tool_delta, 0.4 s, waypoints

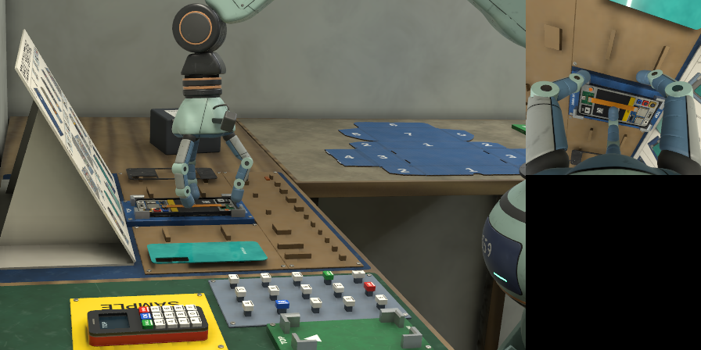R -66 388 1293, 8 98 -15, -100 9 3, 75, tips 0 -46 147, 39 23 147, -39 23 147. Base. Camera 435, 1 26 96, 100 -6 0

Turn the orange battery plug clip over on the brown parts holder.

R467480493501499496554t500473500i524514500m476514500
